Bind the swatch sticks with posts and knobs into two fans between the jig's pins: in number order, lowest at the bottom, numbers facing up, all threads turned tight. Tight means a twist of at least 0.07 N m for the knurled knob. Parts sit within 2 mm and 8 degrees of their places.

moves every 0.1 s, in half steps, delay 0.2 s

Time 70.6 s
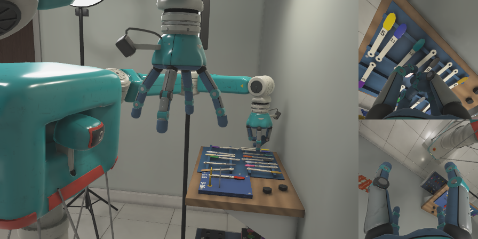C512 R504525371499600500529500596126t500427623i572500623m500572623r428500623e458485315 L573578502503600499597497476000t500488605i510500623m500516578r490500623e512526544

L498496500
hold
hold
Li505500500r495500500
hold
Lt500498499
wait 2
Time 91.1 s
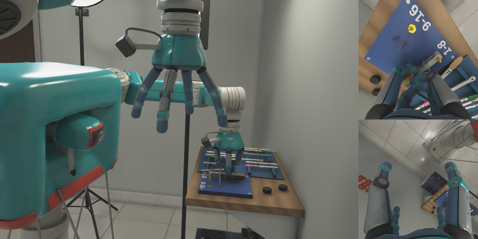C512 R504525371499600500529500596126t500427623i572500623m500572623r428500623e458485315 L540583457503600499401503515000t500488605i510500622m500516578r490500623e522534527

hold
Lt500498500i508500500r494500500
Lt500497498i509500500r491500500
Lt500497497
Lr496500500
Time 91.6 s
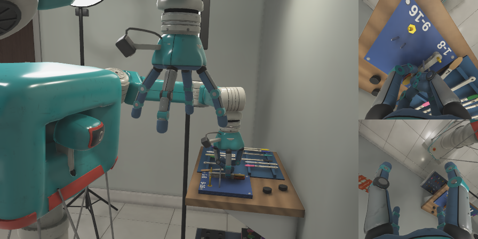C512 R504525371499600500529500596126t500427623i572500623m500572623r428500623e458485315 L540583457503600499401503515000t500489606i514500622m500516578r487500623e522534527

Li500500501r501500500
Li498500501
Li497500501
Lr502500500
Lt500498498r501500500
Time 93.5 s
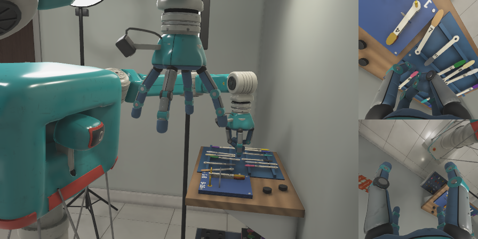C512 R504525371499600500529500596126t500427623i572500623m500572623r428500623e458485315 L554573482502600499401502515000t500488605i515500623m500516578r485500623e513526544

L556496606
L556496606t500498499
L554498607502500502500
L550504598t500498499
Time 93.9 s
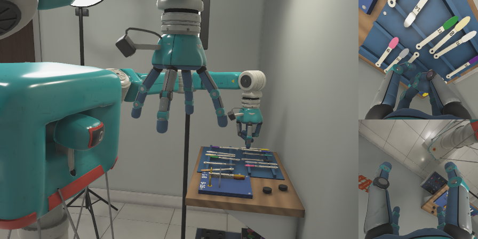C512 R504525371499600500529500596126t500427623i572500623m500572623r428500623e458485315 L567573505501600499401501516000t500488605i515500623m500516578r485500623e508524549

L542510579t500498499
L525516550
L509516523t500497497
L502510508t500497496
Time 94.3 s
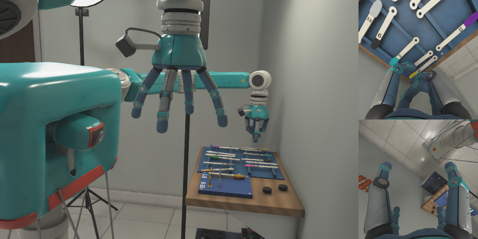C512 R504525371499600500529500596126t500427623i572500623m500572623r428500623e458485315 L577575525500600500401500515000t500489607i515500623m500516578r485500623e509525548

hold
hold
hold
hold
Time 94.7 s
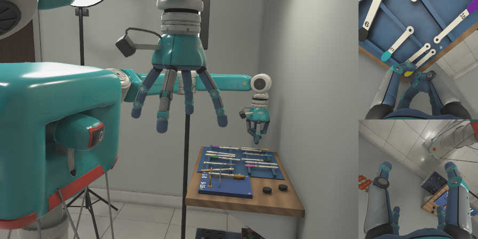C512 R504525371499600500529500596126t500427623i572500623m500572623r428500623e458485315 L578578526500600500401500516000t500488605i515500623m500516578r485500623e509526548

L500502502
L501510504
L501518504
L501522504t500498499
L499520504
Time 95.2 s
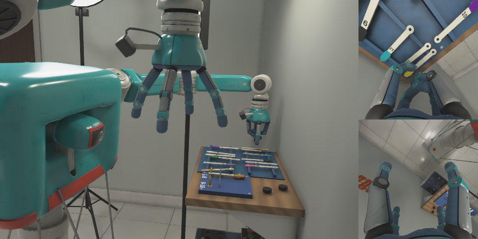C512 R504525371499600500529500596126t500427623i572500623m500572623r428500623e458485315 L578579527500600500401500515000t500488605i515500623m500516578r485500623e509527548

L498516502t500498499
L498510500t500498499
L498504500
L498500500t500497497
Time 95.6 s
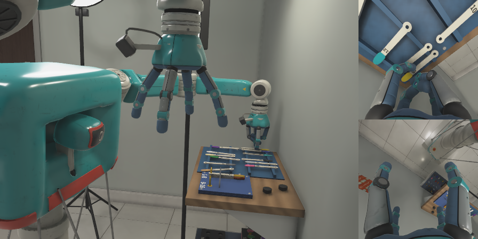C512 R504525371499600500529500596126t500427623i572500623m500572623r428500623e458485315 L579584527500600500401500516000t500488606i515500623m500516578r485500623e509529548

Lt500497496
hold
hold
Li495500500r505500500
hold
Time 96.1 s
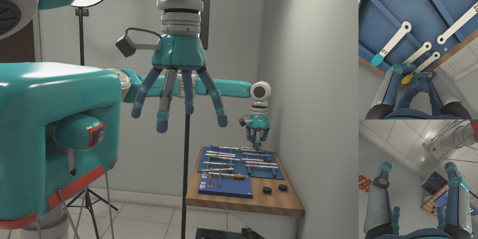C512 R504525371499600500529500596126t500427623i572500623m500572623r428500623e458485315 L579585527500600500401500516000t500488605i515500623m500516578r485500623e509529548

hold
hold
Lt500498499
Li498500500r502500500
Li497500500r503500500
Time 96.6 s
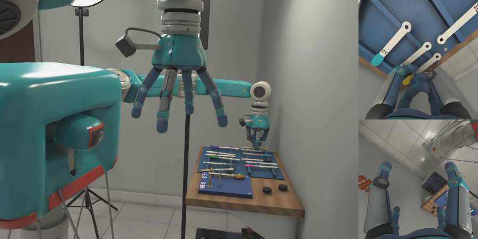C512 R504525371499600500529500596126t500427623i572500623m500572623r428500623e458485315 L579585527500600500401500516000t500488606i511500624m500516578r489500624e509529548

Lt500498499i496500499r504500499
Lt500498499i495500498r505500498
hold
Lt500497497i495500497r505500497
Lt500497496
L500496500i495500496r505500496
L498486500
L498474500
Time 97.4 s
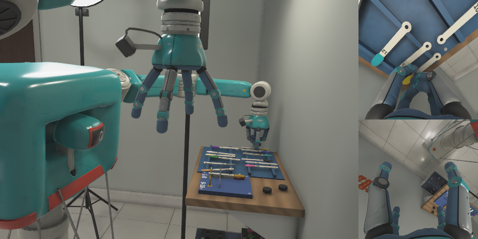C512 R504525371499600500529500596126t500427623i572500623m500572623r428500623e458485315 L579585527500600500401500515000t500488606i510500623m500516578r490500623e509529548

L498456500
L495444495
L485450477
L473464453
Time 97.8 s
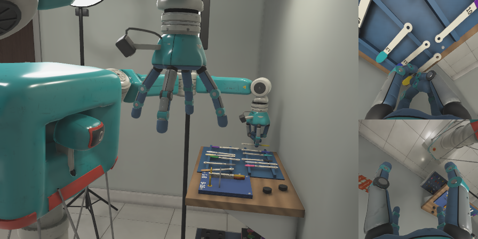C512 R504525371499600500529500596126t500427623i572500623m500572623r428500623e458485315 L579578527500600500401500515000t500488605i510500622m500516578r490500622e509526548

L459478423e495484505
L448490401
L441498390
L439498390
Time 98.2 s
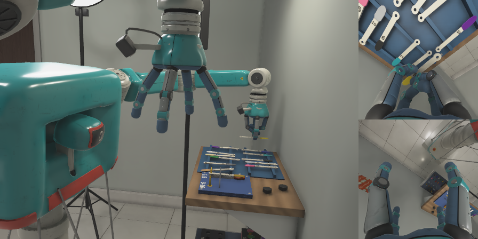C512 R504525371499600500529501596126t500427623i572500623m500572623r428500623e458485315 L572572515501600501401501516000t500488605i510500622m500516578r490500622e508523549

L441498390
L441496390
L441498390
L441498390
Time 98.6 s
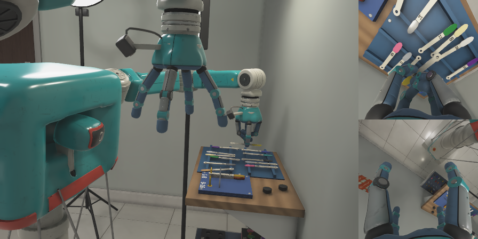C512 R504524371499600500529500596126t500427623i572500623m500572623r428500623e458485315 L559572491501600500401501516000t500488605i510500622m500516578r490500622e512525544

L442498392
L443496398
L454498420
L470498445
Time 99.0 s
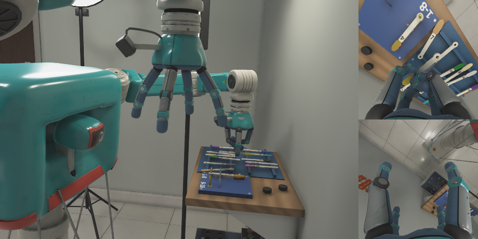C512 R504525371499600500529500596126t500427623i572500623m500572623r428500623e458485315 L546572467500600500401500516000t500488605i510500622m500516578r490500622e520527532

L484496473
hold
hold
hold
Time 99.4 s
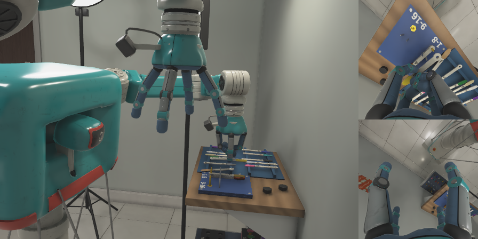C512 R504525371499600500529500596126t500427623i572500623m500572623r428500623e458485315 L541572457500600500401500515000t500488605i510500622m500516578r490500622e523528526

hold
L498504500
L498510500
L496518501
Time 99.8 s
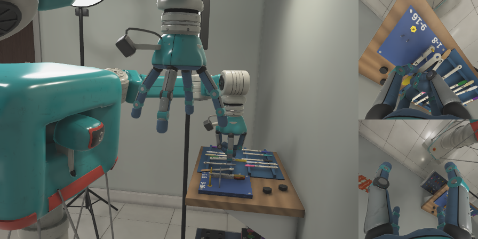C512 R504525371499600500529500596126t500427623i572500623m500572623r428500623e458485315 L541572457500600500401500515000t500488605i510500622m500516578r490500622e523529526

L496522499
L498522498
L498518500
L498518500
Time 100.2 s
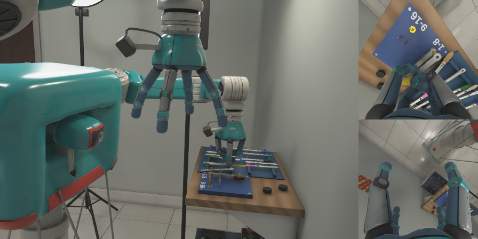C512 R504525371499600500529500596126t500427623i572500623m500572623r428500623e458485315 L540577457500600500401500515000t500488605i510500622m500516578r490500622e523531526

L498518500
L500516500
L498512500
hold
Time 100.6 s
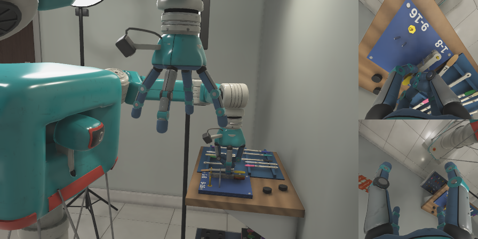C512 R504525371499600500529500596126t500427623i572500623m500572623r428500623e458485315 L541581457500600500401500516000t500488605i510500622m500516578r490500622e522533527

hold
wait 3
Lt500498500i508500500r492500500
Lt500497498i509500500r491500500
Lt500497496i509500499r491500499
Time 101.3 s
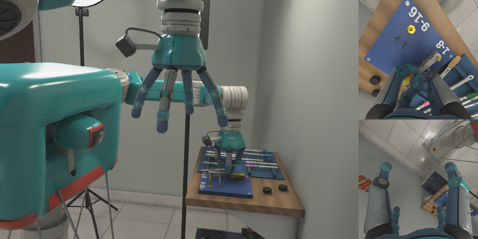C512 R504525371499600500529500596126t500427623i572500623m500572623r428500623e458485315 L540582457500600500401500516000t500488605i510500622m500516578r490500622e522534527

Lt500497496i505500500r495500500
Li499500501r501500501
hold
Li497500501r503500501
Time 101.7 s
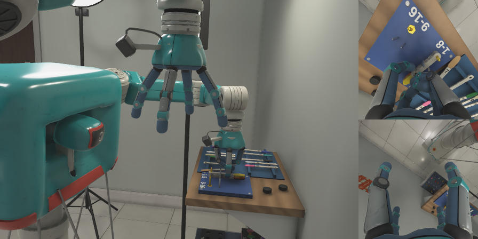C512 R504525371499600500529500596126t500427623i572500623m500572623r428500623e458485315 L540582457500600500401500516000t500488604i519500622m500516578r482500622e522534527

hold
Li498500500
Lt500498499r501500500
hold
Lt500498499
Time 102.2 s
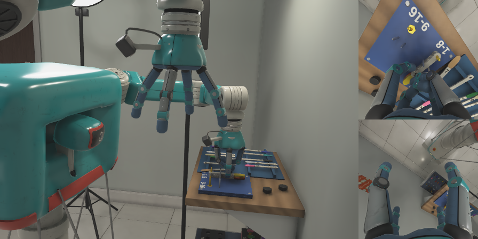C512 R504525371499600500529500596126t500427623i572500623m500572623r428500623e458485315 L540582457500600500401500515000t500488606i515500623m500516578r485500623e522534527

L498496500t500498499
L498486500t500498499
L500474500
L503462503500490500500t500497497
L506456507500476500500t500497496
L513466513500450500500
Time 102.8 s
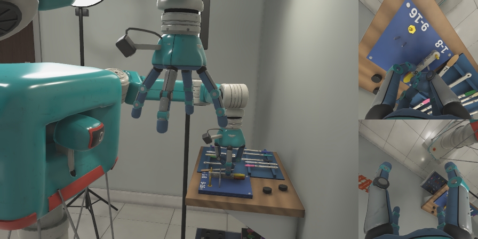C512 R504525371499600500529500596126t500427623i572500623m500572623r428500623e458485315 L541579457500600500401500515000t500489607i515500623m500516578r485500623e523531527

L522482518500428500500
L527492523500414498500
L530496524500406498500
L528498525498404500500
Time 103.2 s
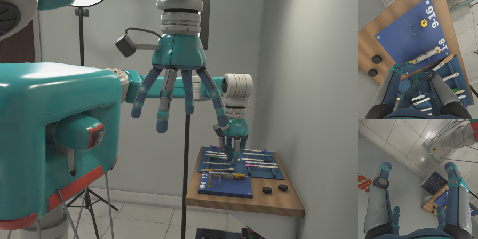C512 R504525371499600500529500596126t500427623i572500623m500572623r428500623e458485315 L545574460500600500404500473000t500488605i515500623m500516578r485500623e522529528

L529498522498406500500
L530496524500406500500t500498499
L528496525500404498500
L528498525500404498500
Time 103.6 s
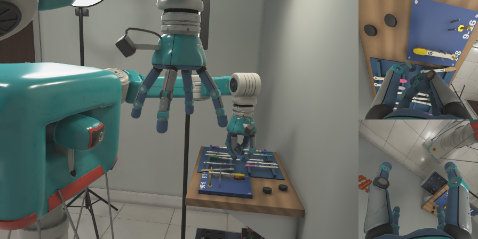C512 R504525371499600500529500596126t500427623i572500623m500572623r428500623e458485315 L551574465500600500444500417000t500488605i515500623m500516578r485500623e521529530

L527498523500406500500t500498499
L527496523500406500500t500498499
L526496523500406500500
L526498525500404500500t500497497
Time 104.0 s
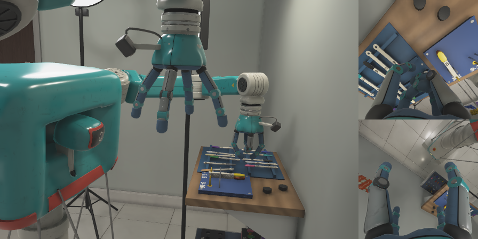C512 R504525371499600500529500596126t500427623i572500623m500572623r428500623e458485315 L558574470500600500512500401000t500488606i515500623m500516578r485500623e520529531

L526498525500404498500t500497496
L526496525500406498500
L526498523500408500500
L527504521500416500500
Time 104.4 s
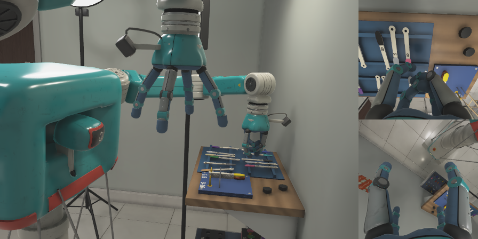C512 R504525371499600500529500596126t500427623i572500623m500572623r428500623e458485315 L564574475500600500574500433000t500488606i515500623m500516578r485500623e520529532

L524510517500430500500
L517516511500456500500
L507516505500480498500
L500508500
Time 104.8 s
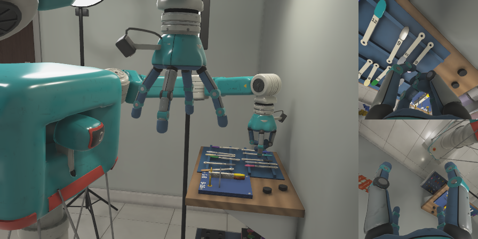C512 R504525371499600500529500596126t500427623i572500623m500572623r428500623e458485315 L570576479500600500599500484000t500488605i515500623m500516578r485500623e520530531

L498502500t500498499
hold
Lt500498499
Lt500498499
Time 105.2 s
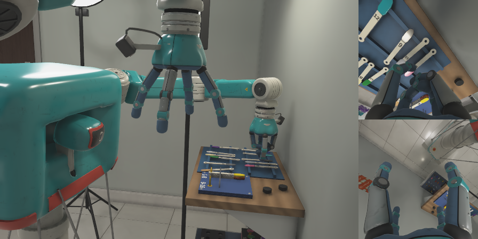C512 R504525371499600500529500596126t500427623i572500623m500572623r428500623e458485315 L570578480500600500599500488000t500488606i515500623m500516578r485500623e520531532

hold
Lt500497497
Lt500497496
hold
L500502500
L500512502
L498522502
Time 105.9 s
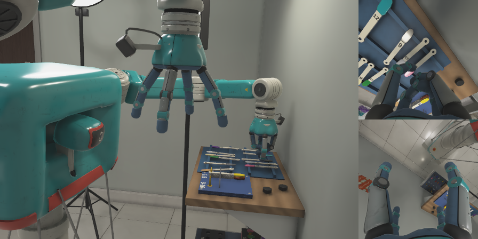C512 R504525371499600500529500596126t500427623i572500623m500572623r428500623e458485315 L570578480501600500599499488000t500488605i515500623m500516578r485500623e520531532

L498526502
L498522500
L498514500
Lt500498499
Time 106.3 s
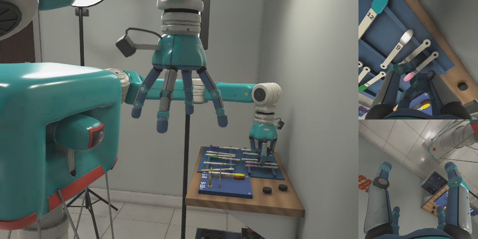C512 R504525371499600500529500596126t500427623i572500623m500572623r428500623e458485315 L570583480500600500599500488000t500488605i515500623m500516578r485500623e520533532

hold
Lt500498499
Lt500498499
L498498500i495500500r505500500
Lt500497497
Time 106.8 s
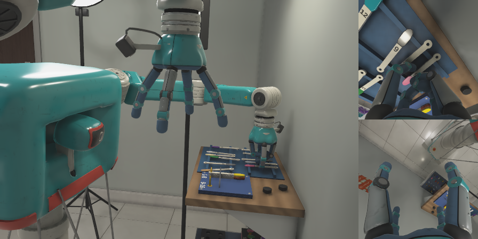C512 R504525371499600500529500596126t500427623i572500623m500572623r428500623e458485315 L570585480500600500599500488000t500488606i515500623m500516578r485500623e520534532

Lt500497496
Li498500500
hold
Li498500500r503500500
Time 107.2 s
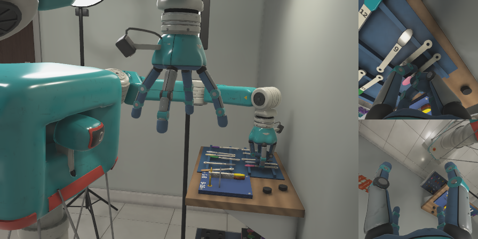C512 R504525371499600500529500596126t500427623i572500623m500572623r428500623e458485315 L570585480500600500599500488000t500488605i511500623m500516578r489500623e520534532

Li497500500r504500500
Li496500500r505500500
Li496500499r505500499
Lt500498499i495500498r505500498
Li495500496r505500496
Li496500496r502500497
Lt500498499i497500496r500500497
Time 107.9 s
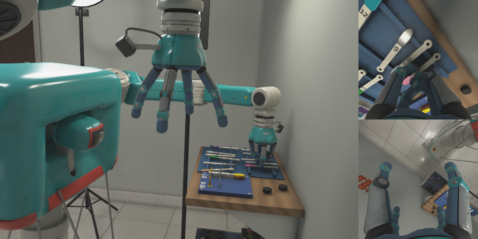C512 R504525371499600500529500596126t500427623i572500623m500572623r428500623e458485315 L570585480501600500599499488000t500488605i510500624m500516578r490500624e520534532

L498494500
L498486500
L498474500t500497497i501500502r502500501
L498460500t500497496i500500503r504500501
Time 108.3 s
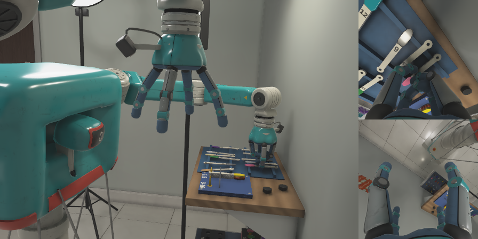C512 R504525371499600500529500596126t500427623i572500623m500572623r428500623e458485315 L570584480500600500599500488000t500489607i509500621m500516578r488500622e520533532

L498448498500504500500i498500502r508500500
L489450496500518500500i497500502
L482460494500536500500i496500499r507500498
L475476487500562502500i494500497
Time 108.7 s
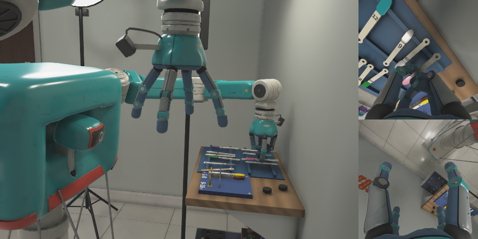C512 R504525371499600500529500596126t500427623i572500623m500572623r428500623e458485315 L570576480501600500599499485000t500488605i511500625m500516578r490500624e520529532

L471488480500582500500i496500496r502500497
L468496476500592500500i498500497r496500499
L468498476500596500500t500498499i499500498r491500500
L470498476500598500500i498500497r491500500
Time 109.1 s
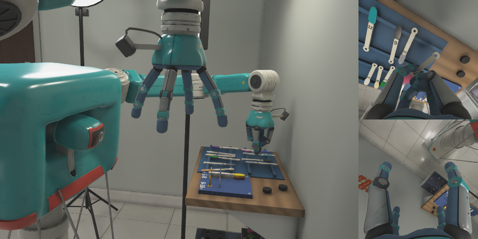C512 R504525371499600500529500596126t500427623i572500623m500572623r428500623e458485315 L565572476500600500580500440000t500488605i512500625m500516578r492500624e520528532

L472498475500596500500i499500500r501500500
L470498476502596500500t500498499
L470498476502598500500t500498499i500500501
L468498476500598500500
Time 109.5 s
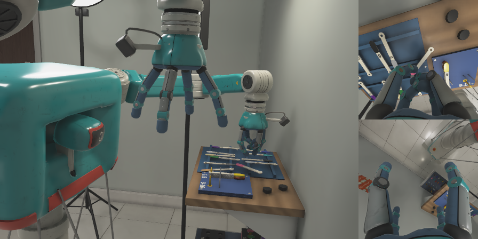C512 R504525371499600500529500596126t500427623i572500623m500572623r428500623e458485315 L559572471500600500520500402000t500488606i510500623m500516578r486500624e520528531

L468498476500596500500t500497497
L468498476500596500500t500497496
L468496476500598502500
L468496476500596502500e504494491
